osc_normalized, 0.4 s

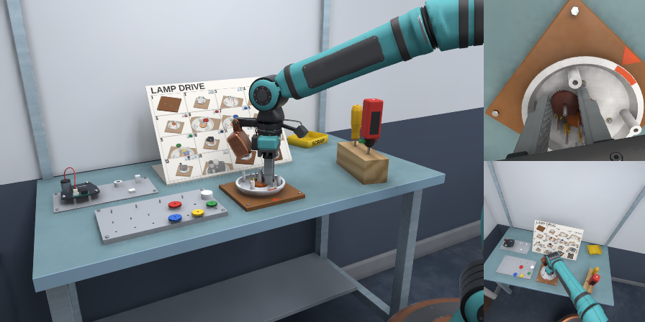R 596 -96 41, 1 0 -100, -11 99 0, 29. Base. Camera 369 840 410, 29 -90 -32, -95 -30 -3

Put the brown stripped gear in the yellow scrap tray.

[0.000, -0.005, 0.226, 0.000, 0.004, 0.000, 0.99, 0.000, 0.000, 0.000]
